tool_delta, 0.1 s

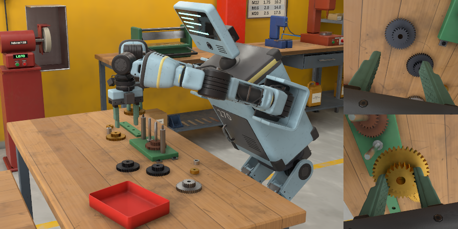R -147 474 1812, 0 100 -1, -90 0 -44, 38. L -159 476 1596, 1 100 0, 90 -1 44, 58. Base. Camera 643, 0 27 96, 100 0 0

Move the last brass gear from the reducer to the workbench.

R474539516500500500463 L500500500500500500500
